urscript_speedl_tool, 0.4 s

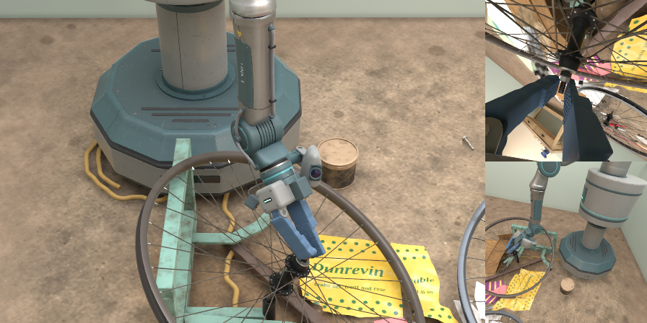R 116 1050 891, 42 66 -62, 57 34 75, 13. Camera 1285, -1 68 74, 100 2 0

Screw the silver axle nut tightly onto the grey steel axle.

speedl(in_tool([0.005, -0.002, 0.005, 0.29, 0.01, 0.12]), a=5)
rq_move(255)
